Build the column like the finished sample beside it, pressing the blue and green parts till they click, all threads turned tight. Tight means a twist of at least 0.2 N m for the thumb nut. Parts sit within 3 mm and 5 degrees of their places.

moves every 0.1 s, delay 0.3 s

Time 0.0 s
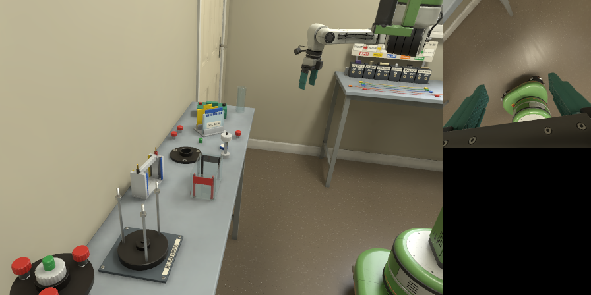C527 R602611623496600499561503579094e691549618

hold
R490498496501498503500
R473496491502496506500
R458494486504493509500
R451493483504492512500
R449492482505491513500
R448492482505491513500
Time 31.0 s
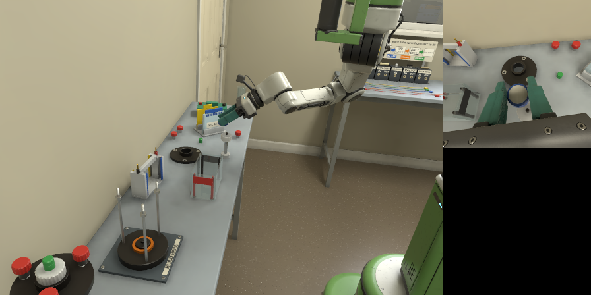C527 R501618521420561502503500600033e617597560

R472500453500501500500e446529467
R471500453500501500500e448526463
R472499452500502500500e450522459
R473499452e454518458
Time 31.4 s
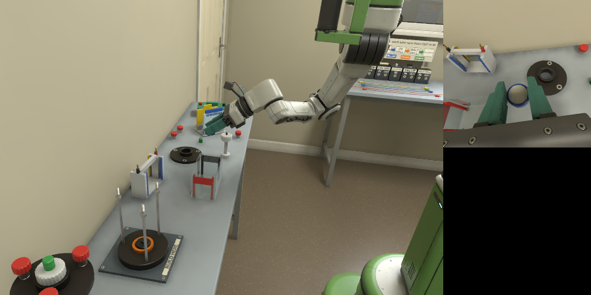C527 R490618500420560504505500600033e594611547

R476500451500501501500e458513458
R480500448500501501500e461509460
R484499446500501501500
R490499445500501501500
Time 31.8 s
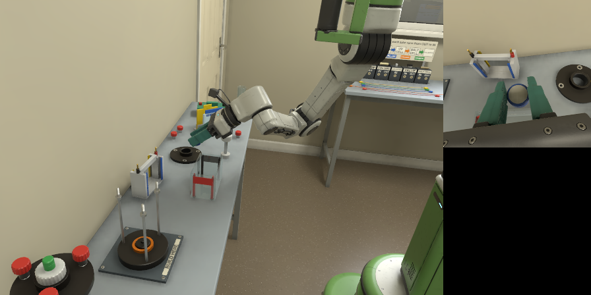C527 R479618479421561506508500600033e575619529

R496499445500501501500
R500499444500501500500
R502499444500501500500
R503499444
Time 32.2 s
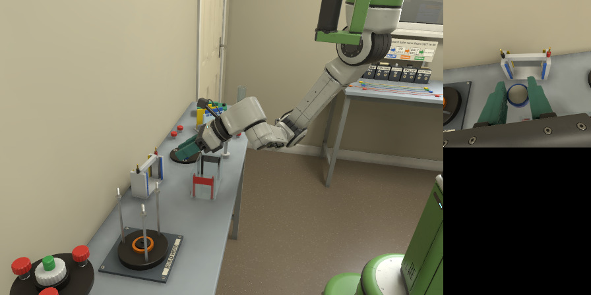C527 R474618457421560508510500599033e561620513

R504500443500501501500
R504500443
R504500444499501500500
R503502447
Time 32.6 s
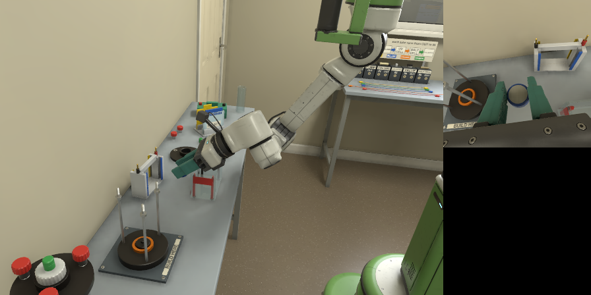C527 R476618434421560510512499599033e549616497

R501508450
R496517458500501500500
R492526469
R488532482
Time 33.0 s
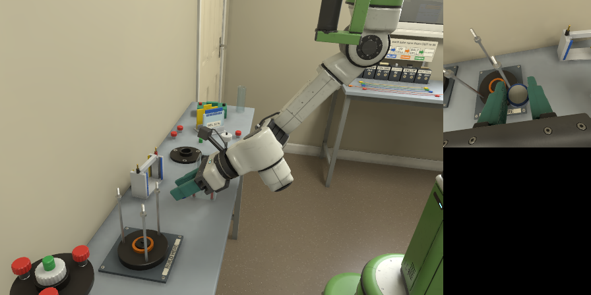C527 R479619411421560511514500599033e541610480

R487534492
R487533499500500500500
R489529502
R493518502
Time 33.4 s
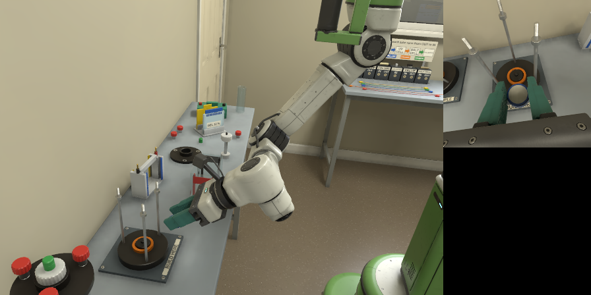C527 R475630399421560513515500599033e541608472

hold
hold
hold
hold
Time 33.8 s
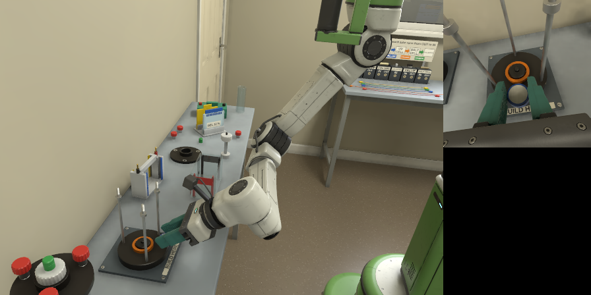C527 R471640399421560513516500599033e542609472

R494500502
R487500503
R483500504
R483501504
R483500504
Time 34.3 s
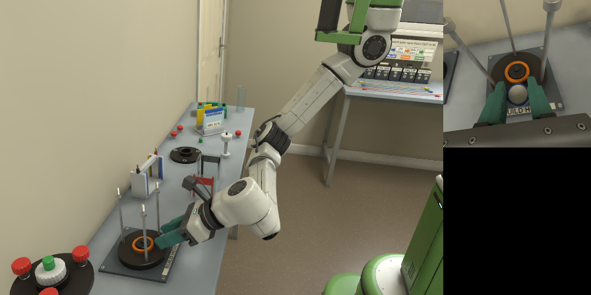C527 R470640400421560513516500599033e541608472

R483500504
R484501503
R485501503499500500500
R490500502
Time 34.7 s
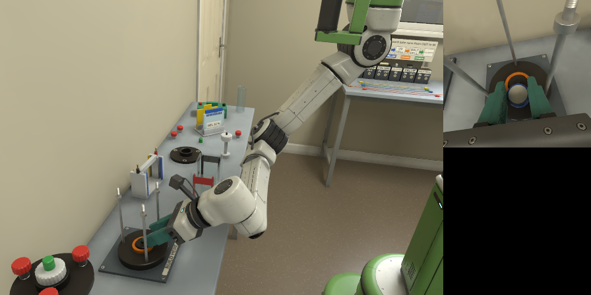C527 R462640401421560513515500599033e538606472

hold
hold
hold
hold
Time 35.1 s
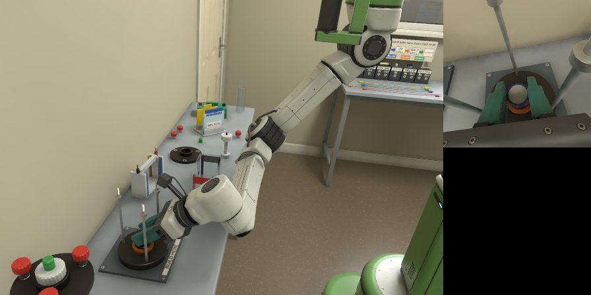C527 R457641402421560512516500599033e537605472

R500502500
R500504500
R501505500
R501506500
R501507500
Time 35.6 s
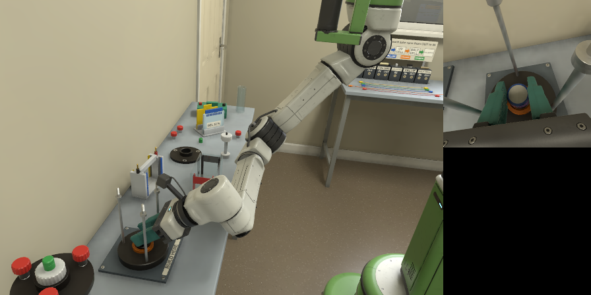C527 R457641402421560512516500599033e537605472

R501508500
R501510500
R501511500
R501513500
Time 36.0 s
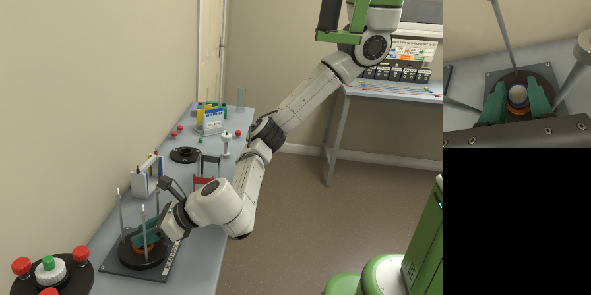C527 R457642402420559512516500599033e537605471

R501512500
R500500500500500500500
R500500500500500499500
hold
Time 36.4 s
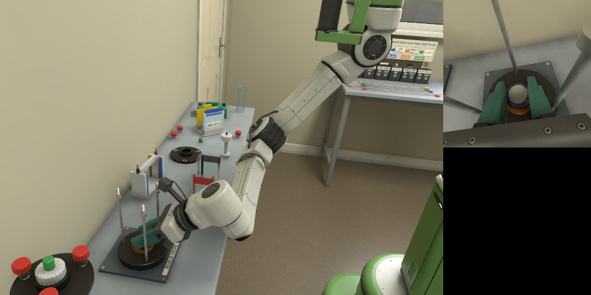C527 R457643402420559512516500599033e538605471

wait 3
R501500500500500499510
hold
R501500500500501499500
hold
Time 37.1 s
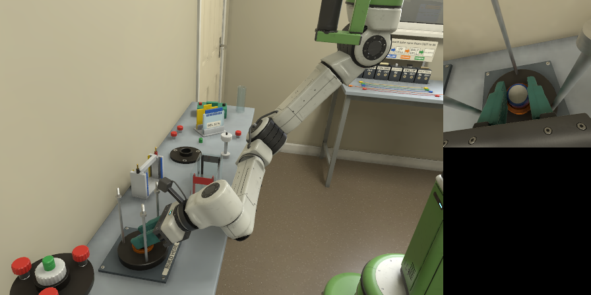C527 R457643402420559512515500599033e538605472

hold
hold
Re496496502
Re489490505
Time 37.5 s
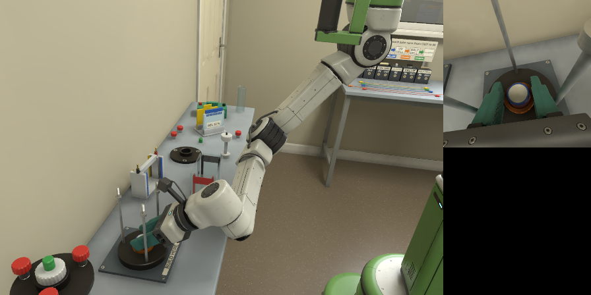C527 R457643402421560513516500599043e538605471

R500499500e483485508
Re481482508
Re482480506
Re482479505
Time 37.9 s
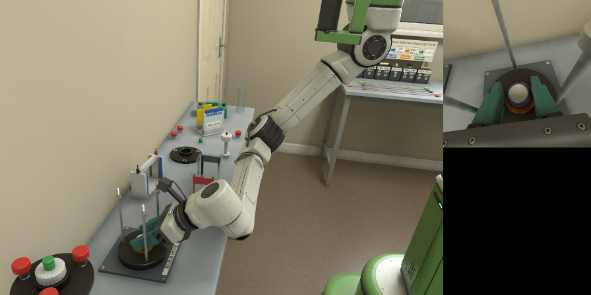C527 R457643402421560513516500599043e534602473

Re482478504
R501500500500499499500e483477503
Re488483501
R500500500
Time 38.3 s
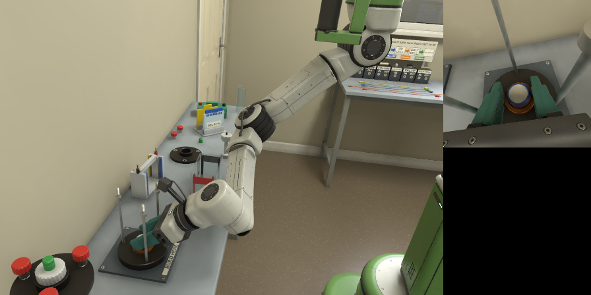C527 R457643402421559513516500599043e526593474

hold
hold
hold
hold
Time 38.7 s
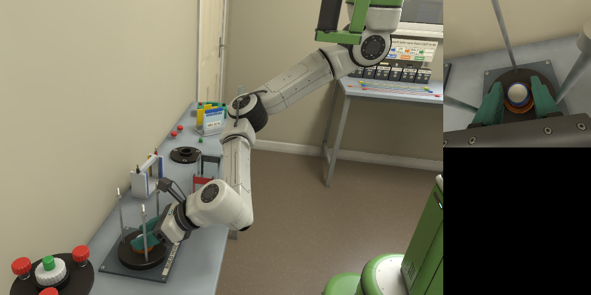C527 R457643402421560512516500599043e523589475

R514495497
R528490494
R536487493
R534487494
R526485495
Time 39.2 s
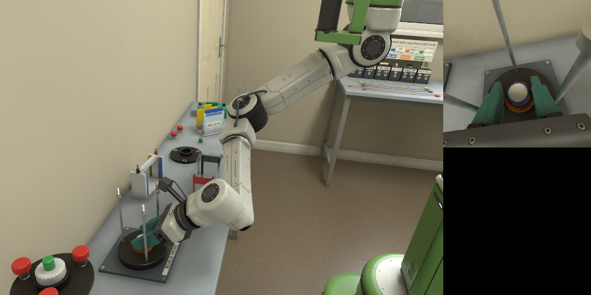C527 R461642401421560512515500599043e523590476

R518483496
R512483497
R510486498
R506499499
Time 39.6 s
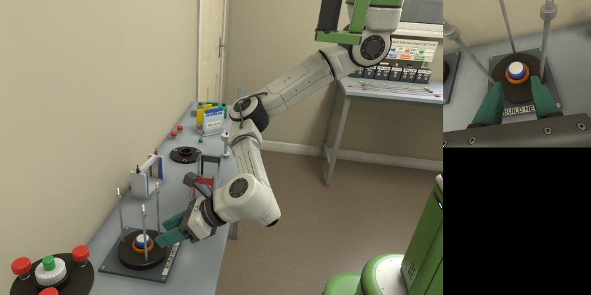C527 R474636399421560512515500599043e524591476

R502513499e502502497
R500513500
hold
hold
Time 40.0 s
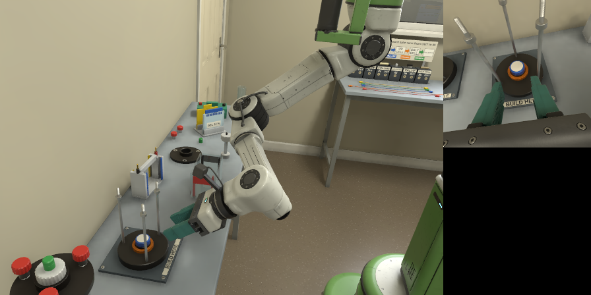C527 R477633399421560512516500599043e524591476

R500500500
hold
B499502500
B494508500
B488516500
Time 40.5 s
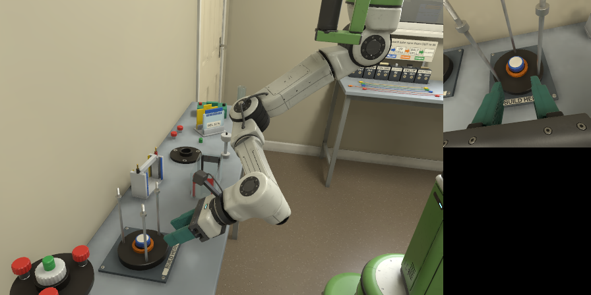C527 R477636399421560512516500599043e524591476

B483523500
B479528500
B477531500
B477531500
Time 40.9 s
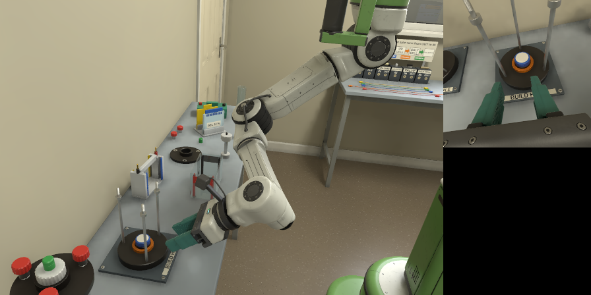C527 R480636391421560512515500599043e527591468

B480528500
B483523500
B488516501
B494508501
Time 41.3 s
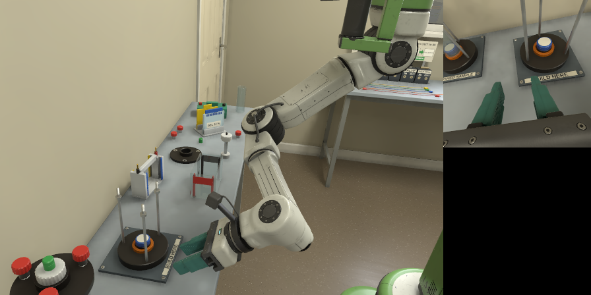C527 R486636376421560512516500599043e533591453

hold
hold
hold
R502497518499502499524
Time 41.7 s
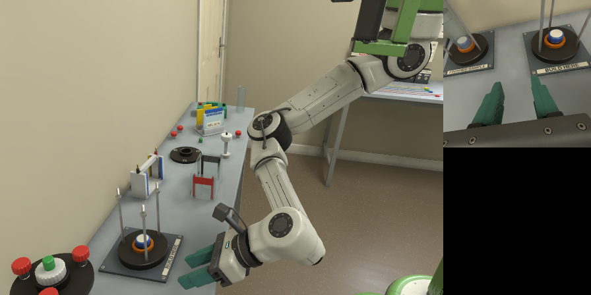C527 R488636371421560512515500599043e535591448

R504493536499504499500
R506491549499505498500
R507492552499505498500
R506491555498506498500
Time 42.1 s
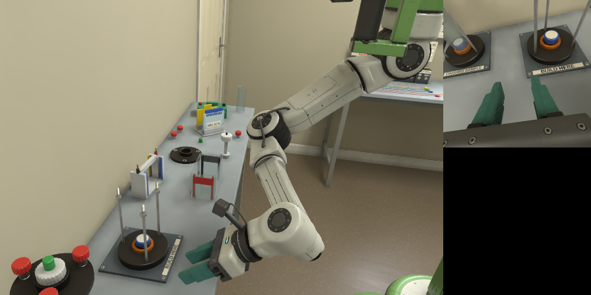C527 R488634378422561514518501598043e535592454

R506490556498506498500
R507491555498506498500e511500547
R507491555499506498500
R506490555499506498500
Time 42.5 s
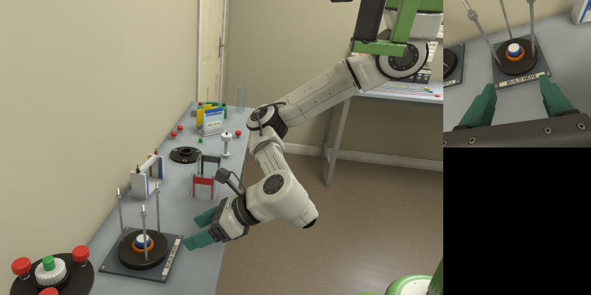C527 R490630400425564518525503597067e538595474

R506490556499506498500
R507491555499506498500
R507491555499506498500
R507491555498506498500
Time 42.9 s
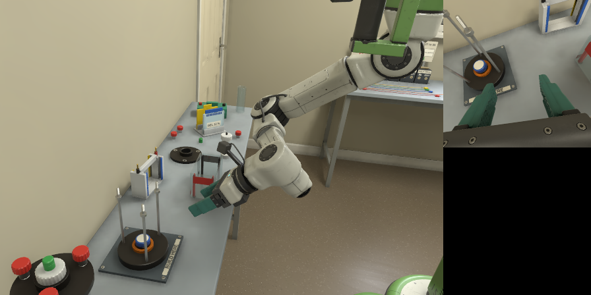C527 R492627424429566522533504594067e544594494

R507490555498506498500
R506490554499506497500
R506491554499506497500
R507491554498506498500
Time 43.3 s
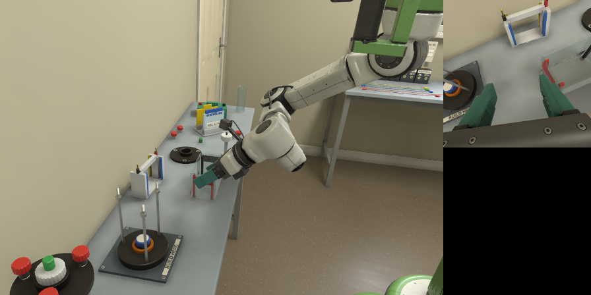C527 R494623447432569526541506591067e554591513

R507491554498506498500
R507490554499506498500
R507490554499506498500
R507490555498506498500
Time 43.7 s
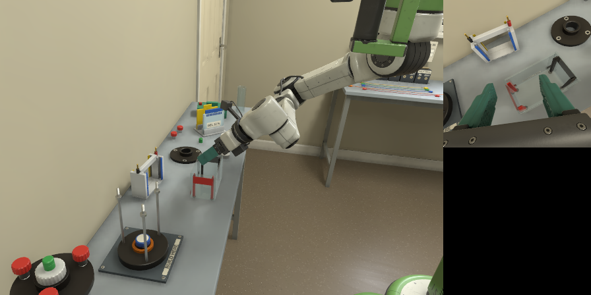C527 R495619470437572530549506587067e567586529

R507490555498506498500
R507491554498506498500
R508492554499506498500
R510493554499506498500
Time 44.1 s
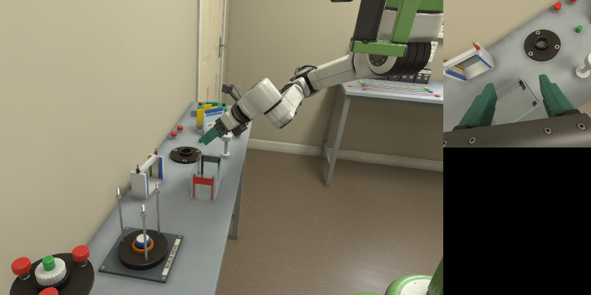C527 R497615490442574533555506583067e578581538

R512494554499506498500
R513496554499506499500
R514498554500506499500e535491506
R515498554500506499500e532491504
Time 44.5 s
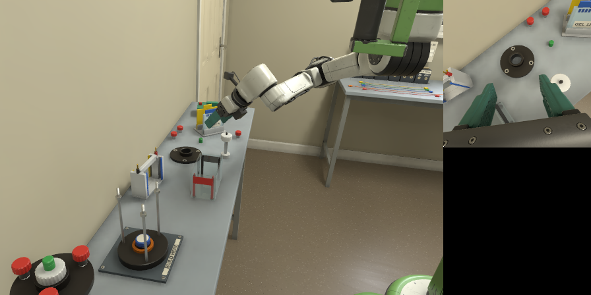C527 R500612516448577537563506577067e597572547

R516499553500506499500e530490503
R517500553500506499500e527492501
R517500553500506499500
R516500553499506499500
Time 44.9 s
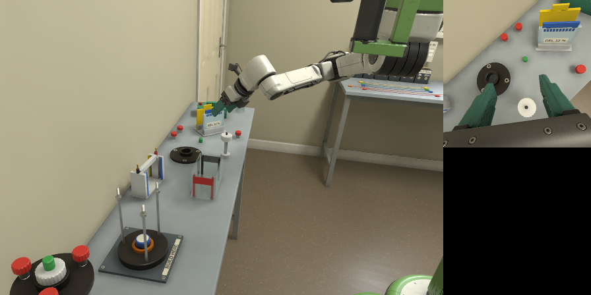C527 R505612539452578541570506571067e611568550

R516499554499506499500
R517499554500507498500
R517500553500507498500
R516500552500506499500
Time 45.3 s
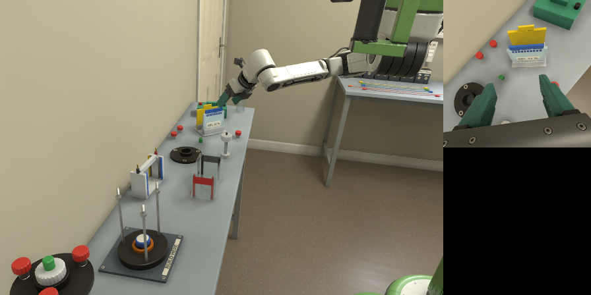C527 R511612562457579544576505565067e620564551

R516500553500506499500
R517499553500506499500
R517499553500506499500
R517500553500506499500
